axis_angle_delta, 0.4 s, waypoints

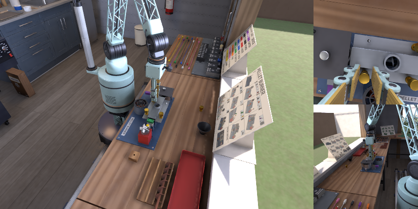R -311 -438 111, 0 0 -100, -100 0 0, 30. Base. Camera -1151 -691 823, 72 21 -66, 30 -95 3

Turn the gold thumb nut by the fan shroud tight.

position: 0.4 2.8 0.0; rotation: -0.90 0.43 -0.12 0.4; gripper: 2.9
base: 0.0 0.0 0.0
